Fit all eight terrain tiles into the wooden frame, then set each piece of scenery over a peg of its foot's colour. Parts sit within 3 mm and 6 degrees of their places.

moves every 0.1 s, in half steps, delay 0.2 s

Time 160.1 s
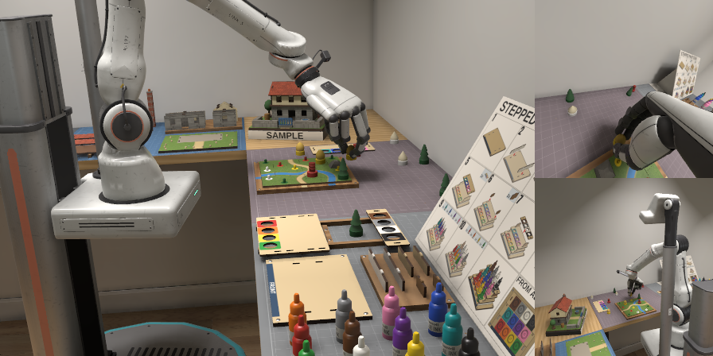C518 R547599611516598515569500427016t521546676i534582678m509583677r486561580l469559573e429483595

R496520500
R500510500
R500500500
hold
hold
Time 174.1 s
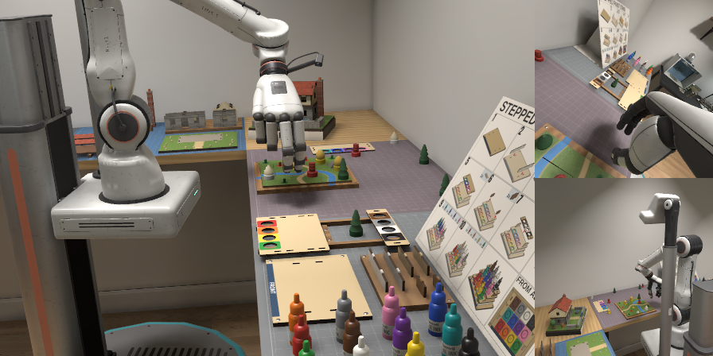C518 R513595572500600504510504401039t521536677i534596678m509597678r486557594l469555584e413482591

R555500393
R556500395495500498500
R556500395
R554500395
R552500396
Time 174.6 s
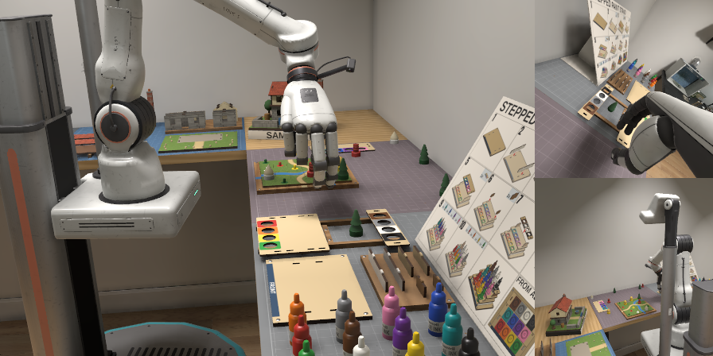C518 R528595543500600503510503401039t521536677i534596678m509597678r486557594l469555584e429483589

R545508414
R527522450
R512522478495500498500
R504512494
R498502501
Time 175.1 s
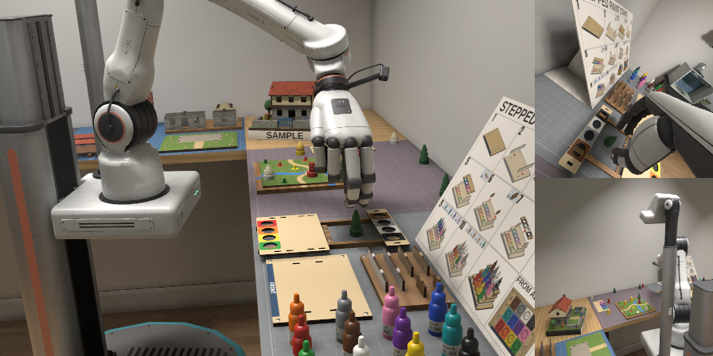C518 R541597519500600503510503401039t521536677i534596678m509597678r486557594l469555584e444487581

hold
hold
hold
hold
hold
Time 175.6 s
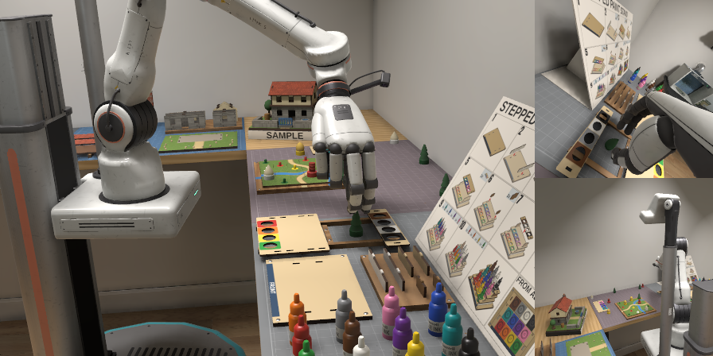C518 R541599518501600501510501400039t521536677i534596678m509597678r486557594l469555584e445488581

hold
hold
R498498501
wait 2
R499514503500502500500t500507500i500493500m500495500
R499530503501502502500
R499540503t500507500i499493500m500495500
R498540501t500505500i499493500m500495500
R496532502t500505500i500493500m500495500
R496520502t500505500i500493500m500495500
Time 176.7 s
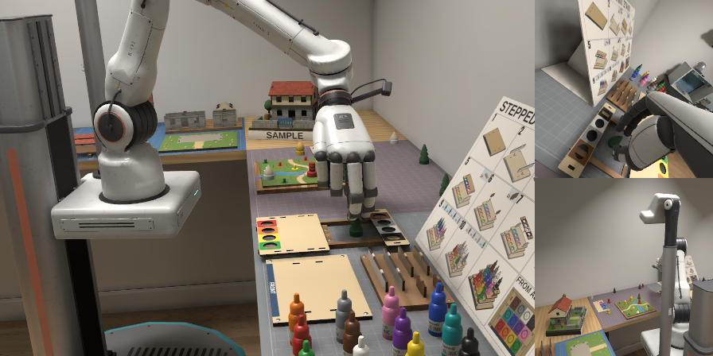C518 R541604519500600501509501400027t521543677i534590679m509592678r486557594l469555584e448489580

R498508501t500506500i500493500m500495500
Rt500506500i500493500m500495500
Rt500502499i500497499m500499499
Rt500506497i499497498m500498498r500500499l501500499
Rt501510497i499497498m500497498r500500496l501501496
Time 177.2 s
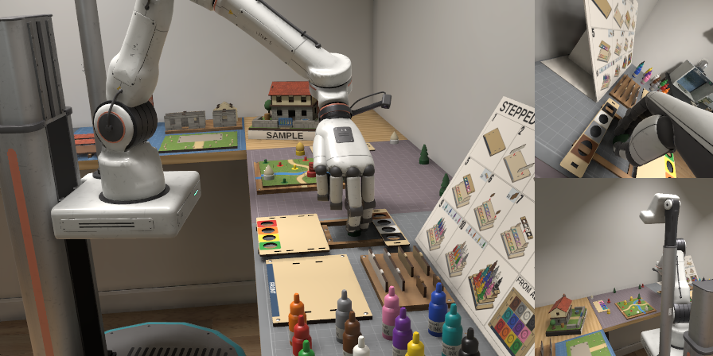C518 R541609519500600501509501400013t521548678i534580679m509586679r486557594l469555584e450490579

Rt501510497i499496498
Rt501507498i499496499r500500496l501501496
Rr500500496l501501497
R498494501r500500496l501501497
R498474501r500501496l500501497
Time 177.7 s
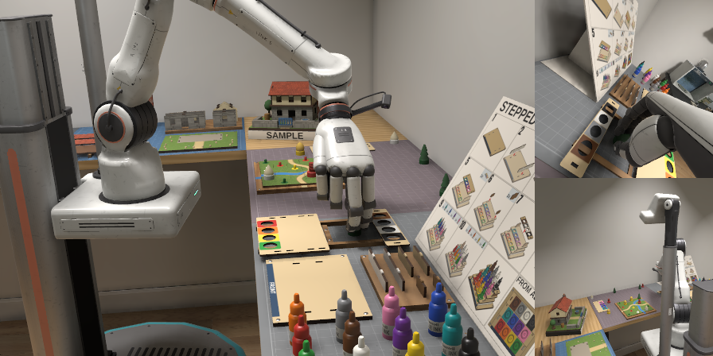C518 R541610519500600501509501400012t521550677i534580678m509586678r486557590l470556581e450490579

R495450509r500501496l500501497
R480446536500498500500
R465454568500494500500t501507498r499501496l500501497
R457474589500494500500t501508498m500496498l500501497
R452492600500494500500t501509498i499495498r499501497
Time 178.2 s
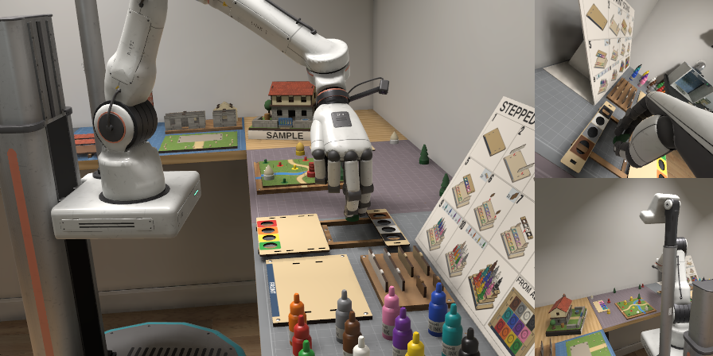C518 R540603521500600501509501400012t521550676i534580678m509586678r486558584l470558576e444487582

R451500600501492502500t501510497m500495498r500502498
R449500603503492501500l500500499
R451502602503494503500r500502499
R451502602503494503500
R451500602503492503500
